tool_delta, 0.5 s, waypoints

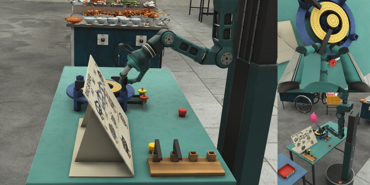R -32 475 1464, -48 82 31, 60 5 79, 7, tips 0 -18 154, 8 4 150, -7 4 150. Base. Camera 614, 2 34 94, 100 -5 0

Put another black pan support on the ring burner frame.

R488502518500500500493t500523488i485491489m516491489 B500500500
